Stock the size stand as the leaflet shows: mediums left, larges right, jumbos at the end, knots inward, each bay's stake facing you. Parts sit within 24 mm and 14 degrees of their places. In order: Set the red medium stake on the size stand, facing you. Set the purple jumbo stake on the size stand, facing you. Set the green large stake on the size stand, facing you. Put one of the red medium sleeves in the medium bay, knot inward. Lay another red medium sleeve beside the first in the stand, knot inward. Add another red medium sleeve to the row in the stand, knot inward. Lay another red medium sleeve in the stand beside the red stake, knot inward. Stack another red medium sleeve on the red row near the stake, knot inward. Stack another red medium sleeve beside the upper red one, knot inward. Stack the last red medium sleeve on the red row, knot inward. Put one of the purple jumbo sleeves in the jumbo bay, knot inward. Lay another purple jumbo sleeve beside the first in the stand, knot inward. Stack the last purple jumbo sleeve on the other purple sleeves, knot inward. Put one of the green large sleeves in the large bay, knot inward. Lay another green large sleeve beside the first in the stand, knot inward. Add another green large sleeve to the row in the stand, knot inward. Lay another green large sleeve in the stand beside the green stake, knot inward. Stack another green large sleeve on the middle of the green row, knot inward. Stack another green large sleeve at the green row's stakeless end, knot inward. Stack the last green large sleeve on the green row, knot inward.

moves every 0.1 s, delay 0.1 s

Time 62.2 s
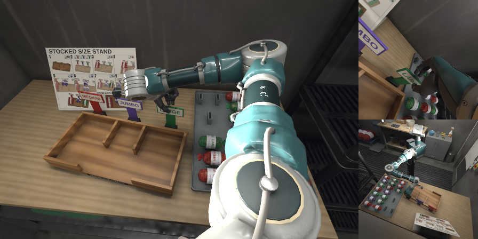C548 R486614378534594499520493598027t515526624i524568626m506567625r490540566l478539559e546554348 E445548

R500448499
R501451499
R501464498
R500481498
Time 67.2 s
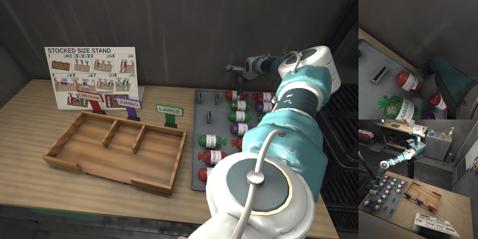C548 R570642435500600500509500600041t515509624i515584625m506544574r490540566l479539560e566554337 E445548

R497519496
R498513497t500503500i500498500
R498506496t500505500i500495500
R499501496t500505500
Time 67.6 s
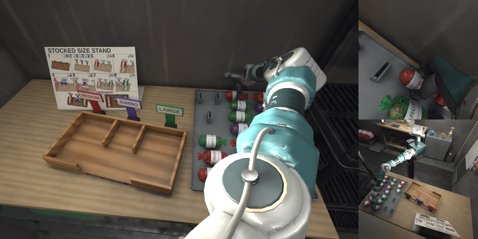C548 R570649435500600500509500600037t515511624i515582625m506544574r490540566l479539560e561557340 E445548

Rt500499500i500495500
R498498496t500499500i500499500
Rt500506499i500494499m500500499r500500499l500500499
Rt501514499i501488499m500500497r500500497l501500497
Rt501518498i502483498
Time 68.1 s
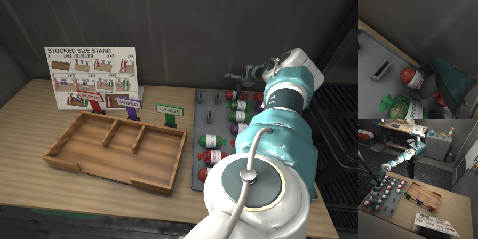C548 R570650435500600500509500600034t515512624i515579625m506544574r490540566l478539559e561557340 E445548

Rm500500497r500500497l501501497
Rt501519498i502481497m500500497r500500497l501500497
Rt501519497m500500497r500500497l500500498
Rm500500497r500500497l500500498
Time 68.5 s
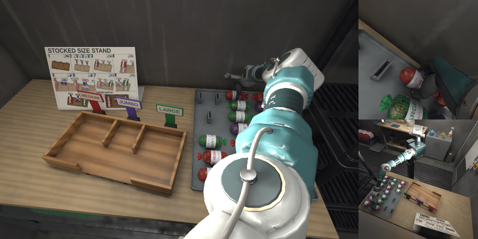C548 R570650435500600500509500600033t515513625i516577626m506544569r490540561l479539555e561557340 E445548

Rm500500497r500501497l500500498
R498494497
R498489497m500500497r500501498l500501498
R497480496
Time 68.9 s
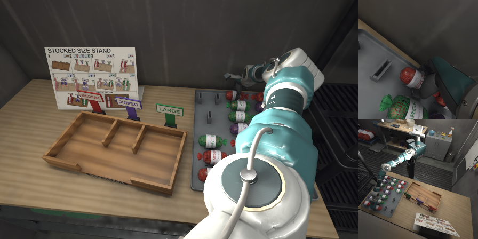C548 R570649435500600500509500600032t515513624i515578626m506544566r490541558l479539553e562557340 E445548

R497470495
R494459494m500501498r499501499l500501499
R490450494499501500500
R484443493
